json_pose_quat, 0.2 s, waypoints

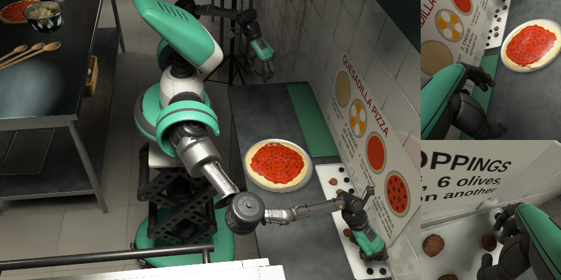R 570 -497 25, 1 3 -100, 63 -77 -1, 26, tips 16 18 106, 16 75 108, 6 43 74, -10 40 66, -22 39 60. L 331 190 236, 1 1 -100, -59 81 0, 62, tips 15 -8 124, 24 -85 125, 6 -86 125, -9 -40 66, -21 -39 59. Base. Camera 32 -1015 1162, 6 68 -73, 100 -9 -1
{"right": {"position": [0.570, -0.497, 0.025], "rotation": [0.011, -0.941, -0.337, -0.011], "gripper": 0.026, "thumb": [0.016, 0.018, 0.106], "index": [0.016, 0.075, 0.108], "middle": [0.006, 0.043, 0.074], "ring": [-0.010, 0.040, 0.066], "little": [-0.022, 0.039, 0.060]}, "left": {"position": [0.331, 0.190, 0.236], "rotation": [0.006, -0.308, 0.951, 0.001], "gripper": 0.062, "thumb": [0.015, -0.008, 0.124], "index": [0.024, -0.085, 0.125], "middle": [0.006, -0.086, 0.125], "ring": [-0.009, -0.040, 0.066], "little": [-0.021, -0.039, 0.059]}, "base": [0.000, 0.000, 0.000]}

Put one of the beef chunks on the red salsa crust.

{"right": {"position": [0.574, -0.504, 0.014], "rotation": [0.009, -0.942, -0.336, -0.011], "middle": [0.006, 0.043, 0.076], "ring": [-0.010, 0.040, 0.067], "little": [-0.021, 0.039, 0.060]}, "left": {"position": [0.330, 0.190, 0.236], "index": [0.024, -0.086, 0.125], "ring": [-0.010, -0.040, 0.065], "little": [-0.020, -0.039, 0.059]}}
